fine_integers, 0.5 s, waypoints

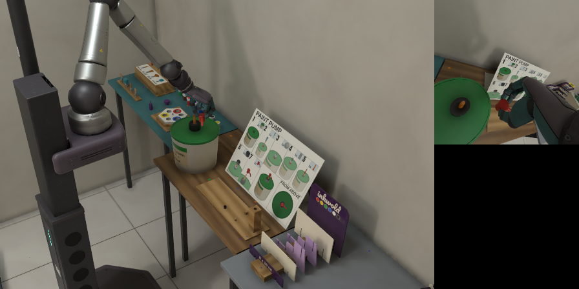R 519 33 292, -1 0 -100, 86 -51 -1, 21, tips 15 28 124, 24 65 126, 5 63 125, -10 42 56, -22 42 51. Base. Camera -455 -1517 1439, 46 68 -58, 83 -56 0
51850,3284,29192,-27239,-15501,139,2128,1545,2793,12384,2438,6504,12579,548,6337,12491,-1046,4208,5626,-2193,4153,5112,0,0,0

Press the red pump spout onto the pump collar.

53544,11895,31583,-22797,-21483,51,650,1826,5346,11461,2142,4969,12085,573,5131,11986,-1019,4213,5615,-2150,4142,5128,-5,-12,1
